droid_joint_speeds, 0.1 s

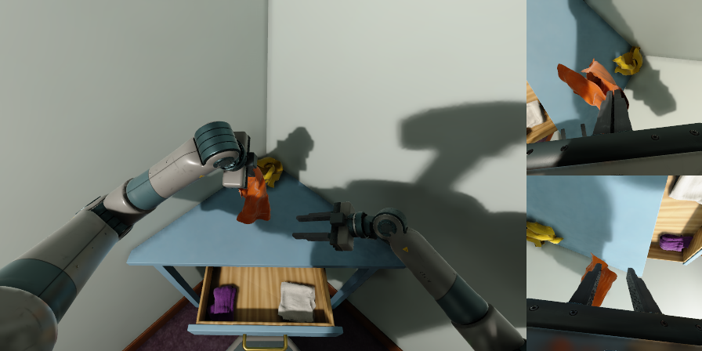R joints 4 37 -22 119 -110 59 -47, 482 -116 947, 28 77 -57, -96 28 -9, 49. L joints 50 20 -53 126 -144 107 -24, 581 33 1099, 50 -20 -85, 86 -5 51, 2. Torso joints 873. Base. Head 0 49. Camera 133 -1 1596, 66 0 -75, 0 -100 0

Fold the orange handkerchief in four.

[0.00, 0.00, 0.00, 0.00, 0.00, 0.00, 0.00, 0.61, 0.03, 0.04, -0.01, -0.02, 0.11, -0.11, -0.13, 0.99, 0.000, 0.000, 0.000, 0.00, 0.00, 0.00]
